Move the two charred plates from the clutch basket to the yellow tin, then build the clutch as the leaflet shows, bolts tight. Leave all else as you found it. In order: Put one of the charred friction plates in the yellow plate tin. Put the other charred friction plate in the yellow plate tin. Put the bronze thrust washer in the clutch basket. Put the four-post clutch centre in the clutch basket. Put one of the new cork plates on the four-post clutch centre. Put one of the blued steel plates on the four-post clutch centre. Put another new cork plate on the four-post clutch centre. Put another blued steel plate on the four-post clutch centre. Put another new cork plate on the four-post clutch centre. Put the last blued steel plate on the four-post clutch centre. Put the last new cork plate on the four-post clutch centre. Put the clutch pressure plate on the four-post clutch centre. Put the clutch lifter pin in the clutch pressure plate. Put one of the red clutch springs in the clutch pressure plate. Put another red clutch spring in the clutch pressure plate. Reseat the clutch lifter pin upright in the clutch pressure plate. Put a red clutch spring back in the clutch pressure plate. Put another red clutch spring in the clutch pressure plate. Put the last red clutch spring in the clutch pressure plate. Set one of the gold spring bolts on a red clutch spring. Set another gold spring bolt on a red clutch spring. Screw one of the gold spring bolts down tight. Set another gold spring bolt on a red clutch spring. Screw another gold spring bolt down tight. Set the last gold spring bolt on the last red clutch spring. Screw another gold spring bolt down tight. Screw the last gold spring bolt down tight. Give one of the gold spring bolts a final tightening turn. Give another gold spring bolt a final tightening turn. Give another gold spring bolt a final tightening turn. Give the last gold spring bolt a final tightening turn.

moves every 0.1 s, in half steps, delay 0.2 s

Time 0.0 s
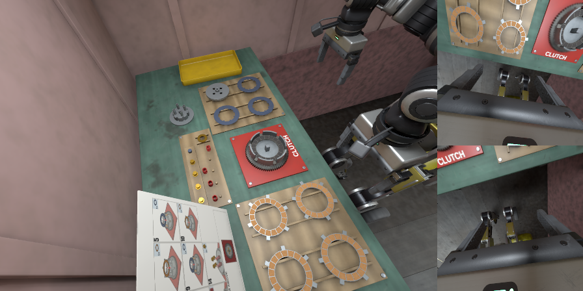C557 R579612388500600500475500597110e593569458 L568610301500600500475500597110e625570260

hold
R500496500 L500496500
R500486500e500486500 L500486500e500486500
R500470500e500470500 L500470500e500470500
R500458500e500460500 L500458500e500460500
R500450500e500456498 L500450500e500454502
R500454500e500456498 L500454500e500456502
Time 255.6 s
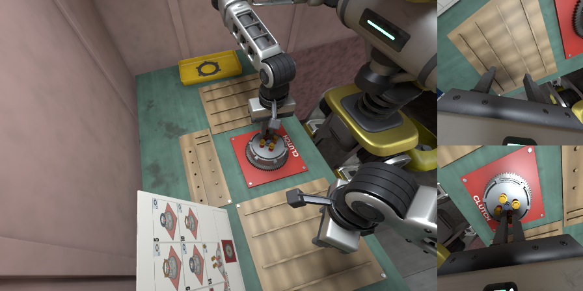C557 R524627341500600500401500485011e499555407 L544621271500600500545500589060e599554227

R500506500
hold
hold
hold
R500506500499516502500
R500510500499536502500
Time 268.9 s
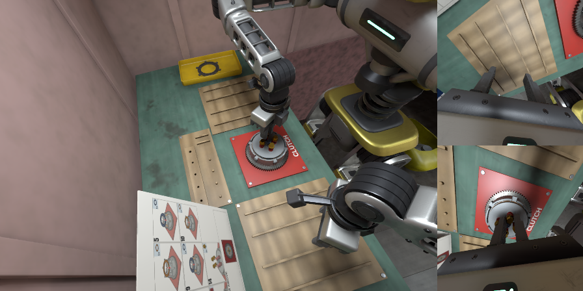C557 R524629341500600500554500584018e499560407 L544621271500600500545500589060e599554227

R500502500501390498500
R500500500500390500500
R500500500500390500500
R500500500500392500500
R500500500500408500500
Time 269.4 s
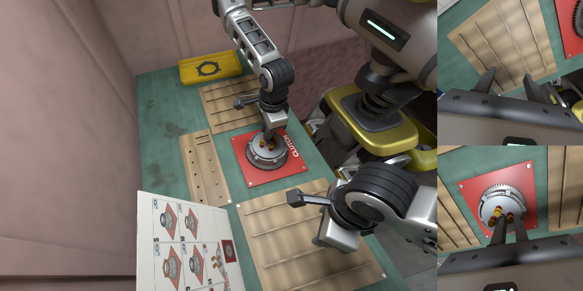C557 R524629341500600500455500589018e499558407 L544621271500600500545500589060e599554227

R500500500500428500500
R500500500500460500500
R500500500500486500500e501494496
hold
R500500500500500500482
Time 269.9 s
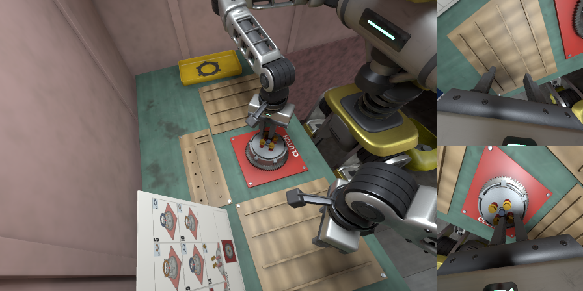C557 R524629341500600500411500545018e499557407 L544621271500600500545500589060e599554227

hold
hold
hold
R500500500500508500500
R500500500500546500500
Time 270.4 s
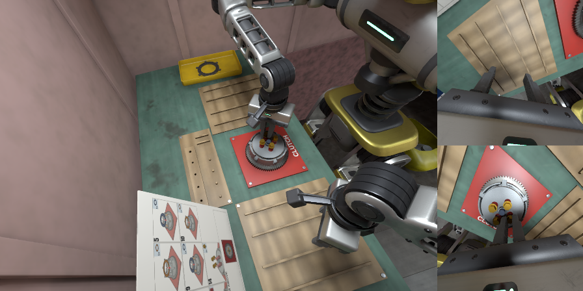C557 R524629341500600500410500544011e499557407 L544621271500600500545500589060e599554227

R500500500500586500500
R500500500500602500500
R500500500500606500500
R500500500500608500500
R500500500500608500500e500500500
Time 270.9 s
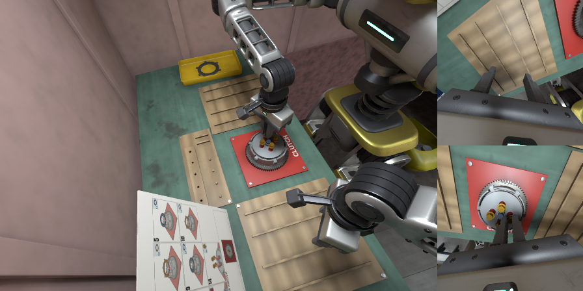C557 R524629341500600500454500589011e499559407 L544621271500600500545500589060e599554227

R500500500500606500500
R500500500500606500500
R500500500500608500500
R500500500500608500500
R500500500502606501500
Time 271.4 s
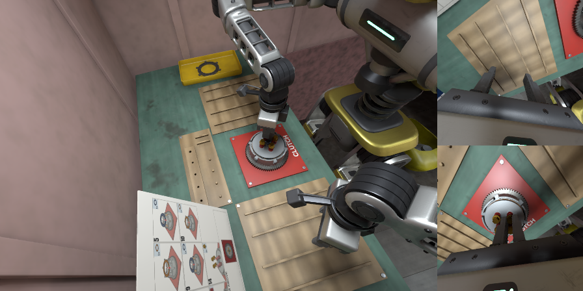C557 R524629341500600500550500586011e499560408 L544621271500600500545500589060e599554227

R500500500502606501500
R500500500500608500500
R500500500500608500500e500502500
R500500500500606500500
R500500500502606501500
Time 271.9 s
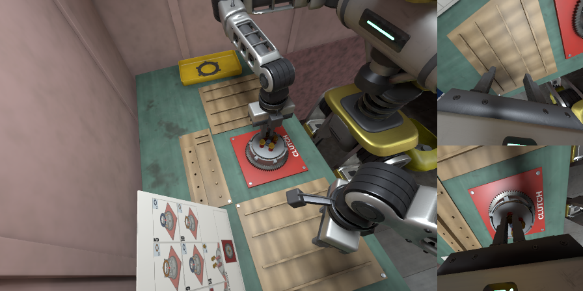C557 R524629341500600500600500493011e499563408 L544621271500600500545500589060e599554227

R500500500502608501500
R500500500500608500500
R500500500500606500500
R500500500500606500500
R500500500500608500500
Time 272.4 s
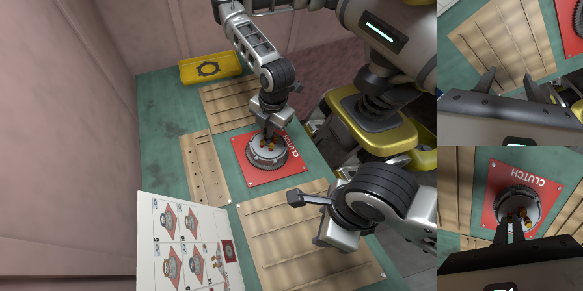C557 R524629341500600500556500417011e499565408 L544621271500600500545500589060e600555227

R500500500500608500500
R500500500500606500500
R500500500500606500500
R500500500500608500500
R500500500500600500500e502506501
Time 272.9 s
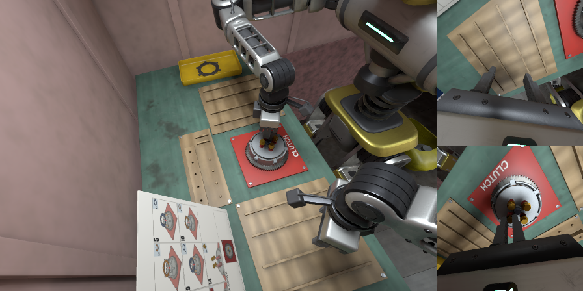C557 R524629341500600500461500408011e500569409 L544621271500600500545500589060e600555227

R500500500500562500500
R500500500500522500500
hold
hold
R500500500500500500510
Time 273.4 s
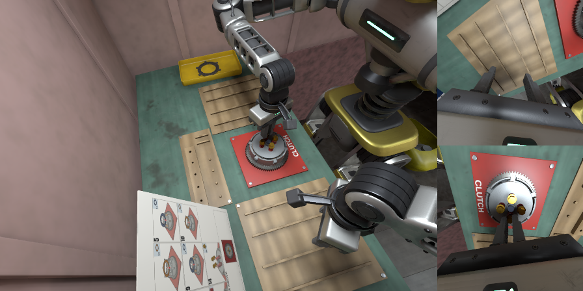C557 R524629341500600500417500445011e500570409 L544621271500600500545500589060e599554227

R500500500500500500507
hold
hold
R500500500500492500500
R500500500500454500500
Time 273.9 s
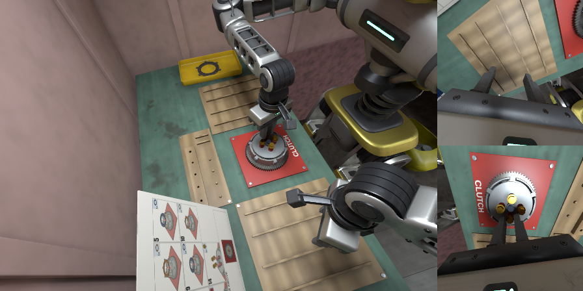C557 R524629341500600500416500445018e500570409 L544621271500600500545500589060e599554227

R500500500500412500500
R500500500500394500500
R500500500500390500500
R500500500500390500500
R500500500500390500500
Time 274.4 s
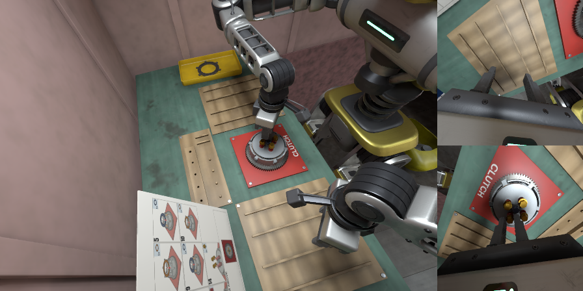C557 R524629341500600500477500403018e500568409 L544621271500600500545500589060e599554227

R500500500500390500500e499484498
R500498500500390500500
R500500500500390500500
R501500498500390500500
R500500500500390500500
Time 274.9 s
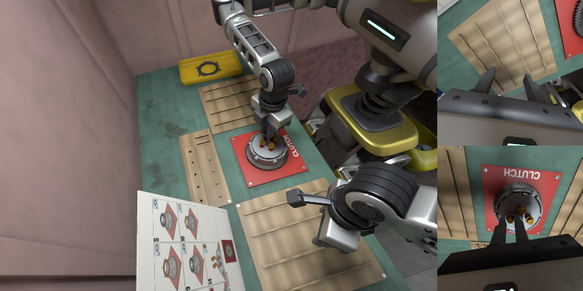C557 R524630341500600500578500438018e499565408 L544621271500600500545500589060e599554227

R500500500500388500500
R500500500501388498500
R500500500501390498500e499482498
R500500500500390500500
R500500500500390500500
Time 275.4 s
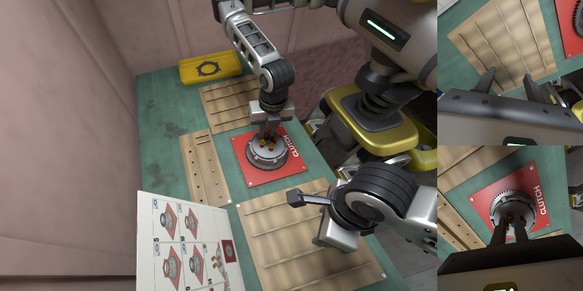C557 R524630341500600500596500527018e499562407 L544621271500600500545500589060e599554227

R500500500498390499500
R500500500498390499500
R500500500500390500500
R500500500500390500500
R500500500500390500500
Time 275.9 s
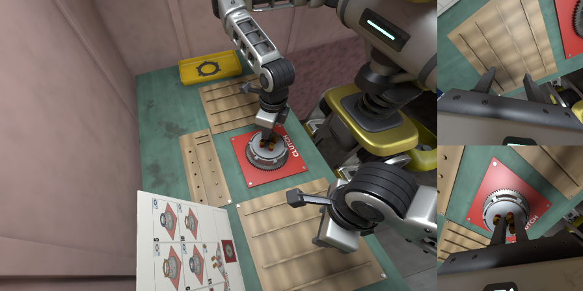C557 R524629341500600500526500597018e499560407 L544621271500600500545500589060e599554227

R500500500500390500500
R500500500500390500500
R500498500500392500500
R500498500500408500500e501488496
R500500500500428500500 Le500500500
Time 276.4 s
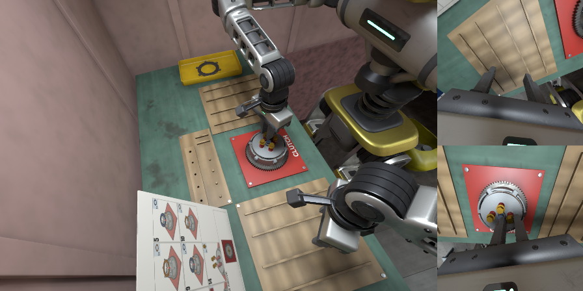C557 R524629341500600500425500566018e499558407 L544621271500600500545500589060e599554227

R500500500500458500500
hold
hold
R500500500500500500482
hold
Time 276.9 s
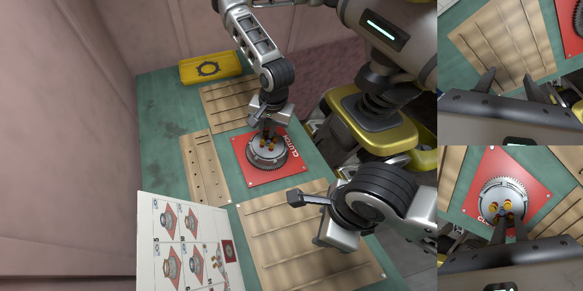C557 R524629341500600500410500544018e499556407 L544621271500600500545500589060e599554227

hold
hold
R500500500500508500500
R500500500500546500500
R500500500502586501500
R500500500502602501500
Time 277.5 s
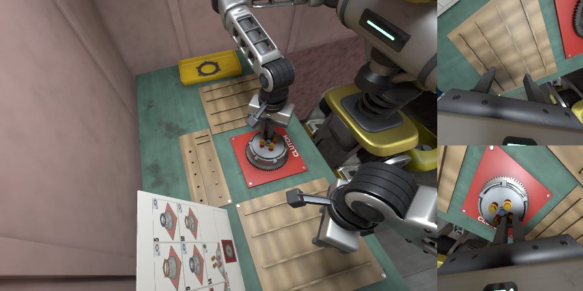C557 R524629341500600500413500550011e499557407 L544621271500600500545500589060e599554227

R500500500500606500500
R500500500500608500500
R500500500500608500500
R500500500500606500500
R500500500500606500500
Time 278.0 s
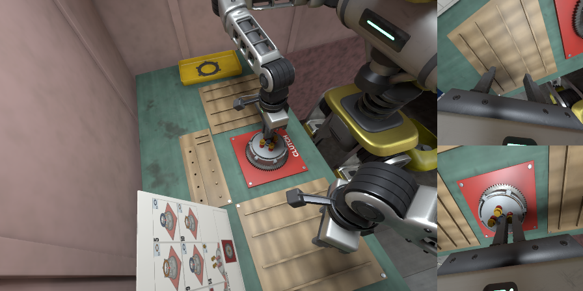C557 R524629341500600500503500600011e499559407 L544621271500600500545500589060e599554227

R500500500500608500500e500500500
R500500500500608500500
R500500500502606501500
R500500500500606500500
R500500500500608500500
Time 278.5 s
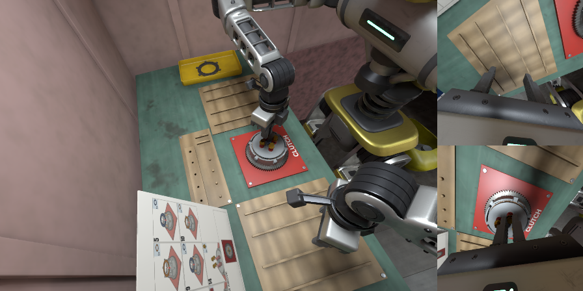C557 R524629341500600500580500560011e499561408 L544621271500600500545500589060e599554227

R500500500500608500500
R500500500500606500500
R500500500500606500500
R500500500500608500500
R500500500500608500500e500504500
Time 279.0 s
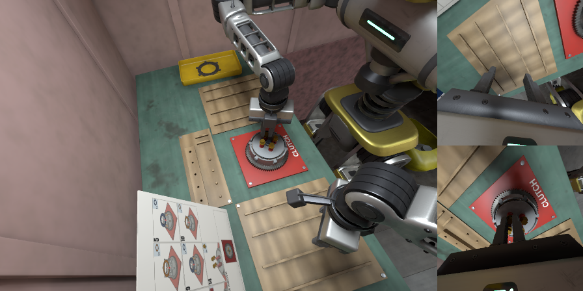C557 R524629341500600500594500465011e499564408 L544621271500600500545500589060e599554227

R500500500500606500500
R500500500500606500500
R500500500500608500500
R500500500500608500500
R500500500500606500500
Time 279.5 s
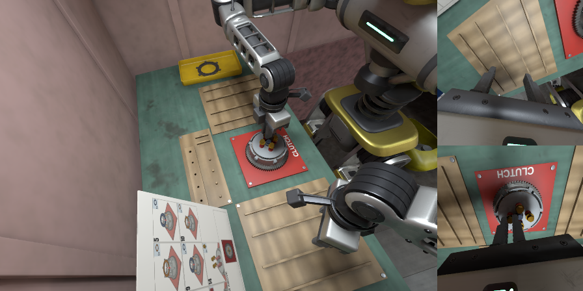C557 R524630341500600500510500400011e499567409 L544621271500600500545500589060e600554227

R500500500500606500500
R500500500500608500500
R500500500500600500500e502508501
R500500500500562500500
R500500500500522500500
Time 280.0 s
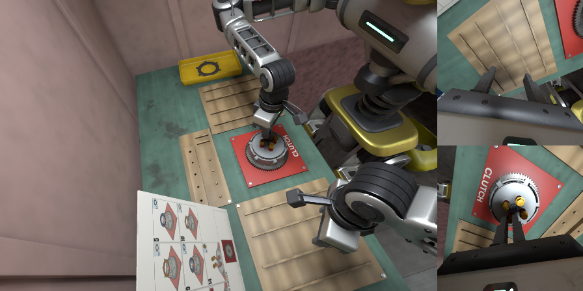C557 R524630341500600500428500430011e500571409 L544621271500600500545500589060e599554227

hold
hold
R500500500500500500510
R500500500500500500507
hold
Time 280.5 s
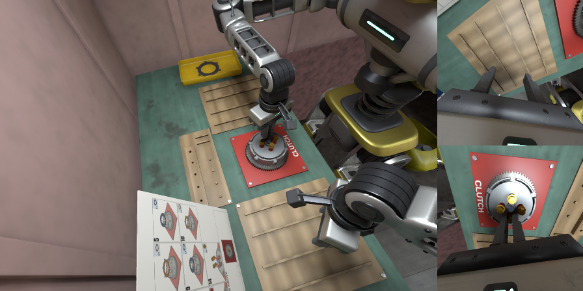C557 R524630341500600500417500445021e500571409 L544621271500600500545500589060e599554227

hold
R500500500500492500500
R500500500500454500500
R500500500500412500500
R500500500500394500500
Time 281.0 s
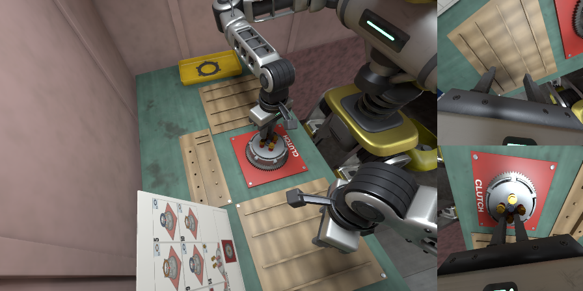C557 R524630341500600500425500433018e500570409 L544621271500600500545500589060e599554227

R500500500500390500500
R500500500500390500500
R500500500500390500500e499484498
R500500500500390500500
R500500500500390500500
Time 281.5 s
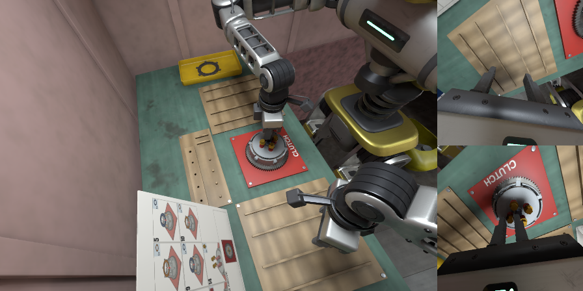C557 R524630341500600500518500402018e499567409 L544621271500600500545500589060e599554227

R500500500500390500500
R500500500500390500500
R500500500500390500500
R500500500500390500500e499484498
R500500500501390498500
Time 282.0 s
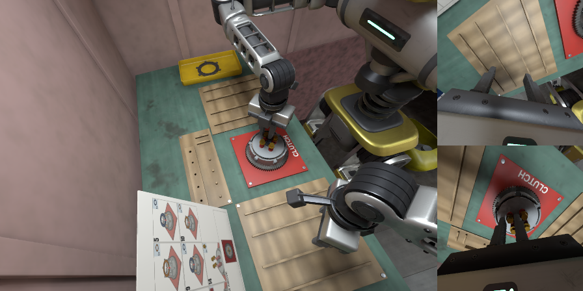C557 R524630341500600500594500465018e499564408 L544621271500600500545500589060e599554227

R500500500501390498500
R500500500500390500500
R500500500500388500500
R500500500500388500500
R500500500498390499500
